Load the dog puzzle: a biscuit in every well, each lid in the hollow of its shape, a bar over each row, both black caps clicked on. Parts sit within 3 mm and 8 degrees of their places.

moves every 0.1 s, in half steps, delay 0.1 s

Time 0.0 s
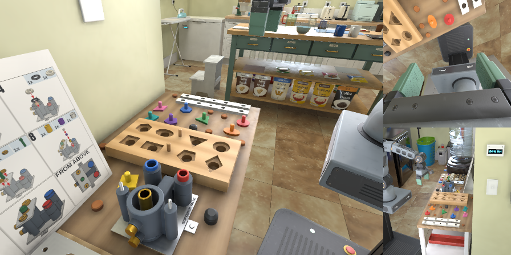C533 R549521399500600500560500580094e621455359

hold
B503500506
B511500520
B521501538
R496502500 B530501553
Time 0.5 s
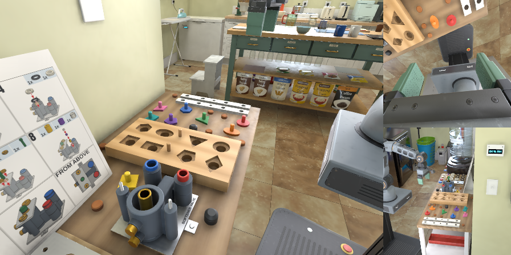C533 R543521397500600500556500583094e616455361

B534502560
R498500498 B534502561
B530502554
B522501537
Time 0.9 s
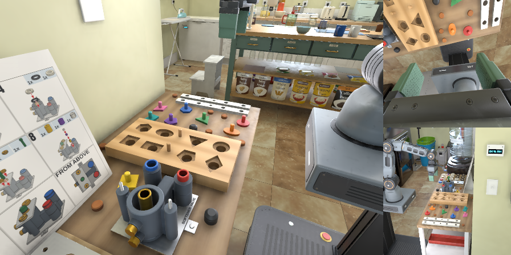C533 R521521385500600500538500592094e602455363

B512500519
R504498501
R504498501
hold
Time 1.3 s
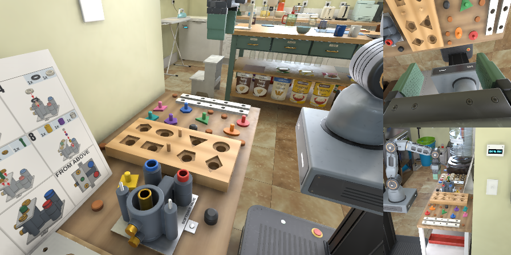C533 R519521384500600500537500593094e599455364

hold
hold
R500502500500500500460
R500512502500500500460
R500526502500500500460
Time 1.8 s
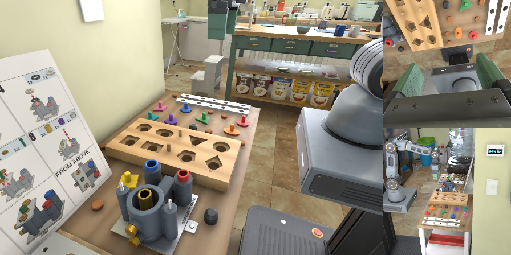C533 R519522384500600500537500593094e599455364

R499548504
R497572506
R495588507500500500460
R497592506500500500460
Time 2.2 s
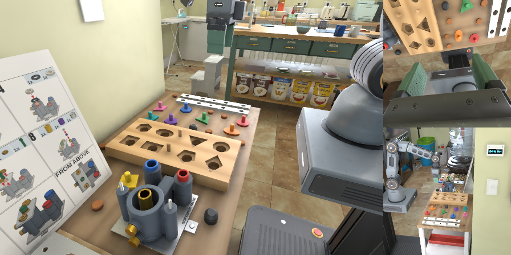C533 R518534385500600500537500593072e594456365

R497594508500500500462
R497592508
R497594508
R497594508
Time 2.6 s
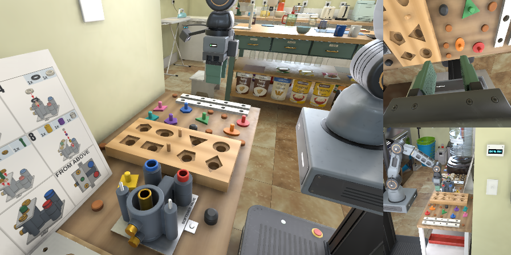C533 R518554386501600500537500593036e583459368

R497594508
R499592506
R499582506
R499566504
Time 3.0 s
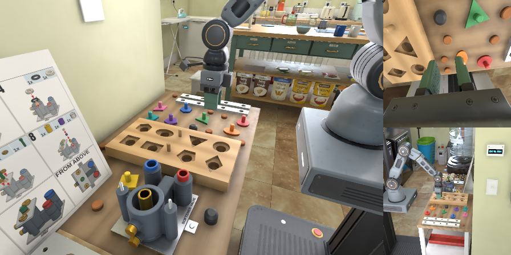C533 R517577388501600500537500593029e571464373

R498546502
R500526502
R500510500
hold
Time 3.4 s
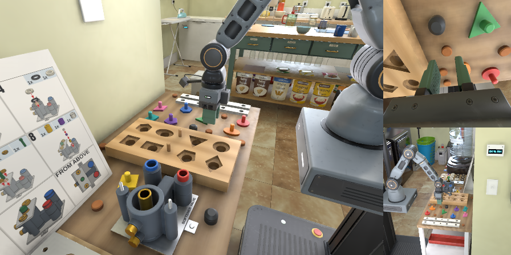C533 R517583389500600500537500593029e566467374

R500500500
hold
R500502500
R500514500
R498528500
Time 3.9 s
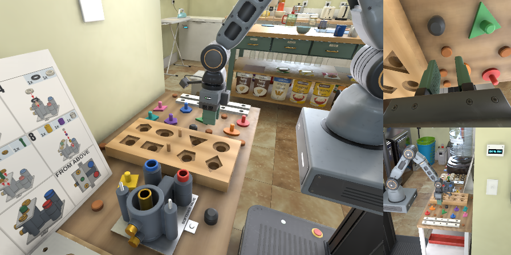C533 R517585389500600500537500593029e565468374

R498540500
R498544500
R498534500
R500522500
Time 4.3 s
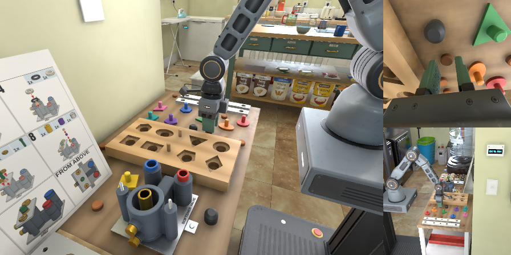C533 R516593389501600500537500593029e560473376

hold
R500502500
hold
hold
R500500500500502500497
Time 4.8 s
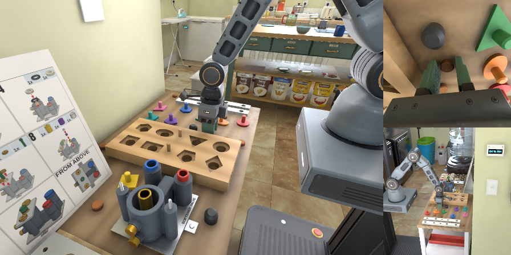C533 R516594389500600500537500593029e559473376

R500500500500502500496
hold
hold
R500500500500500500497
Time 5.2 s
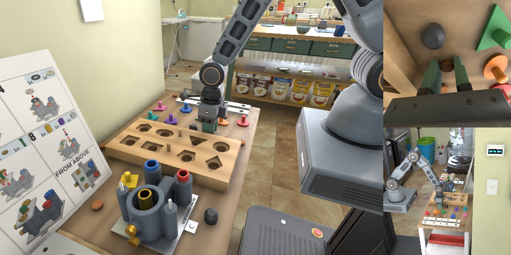C533 R516594389500600500538500593022e559473376

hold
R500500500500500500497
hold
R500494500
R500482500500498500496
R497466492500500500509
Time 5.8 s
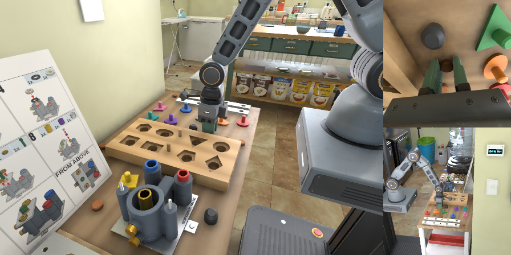C533 R516593389500600500538500593022e560472376

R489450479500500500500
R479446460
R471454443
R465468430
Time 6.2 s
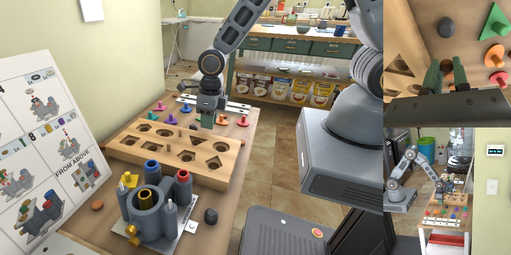C533 R513583383500600500537500593022e565468370

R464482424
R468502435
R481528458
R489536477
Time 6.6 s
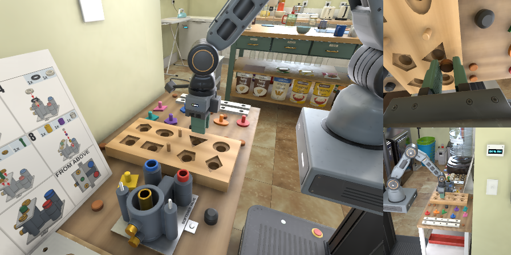C533 R506582367501600500537500593022e561470364

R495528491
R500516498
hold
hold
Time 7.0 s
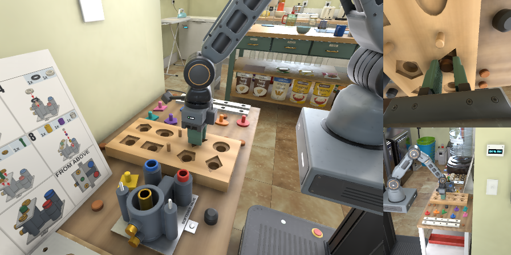C533 R505587366500600500537500593022e559472364

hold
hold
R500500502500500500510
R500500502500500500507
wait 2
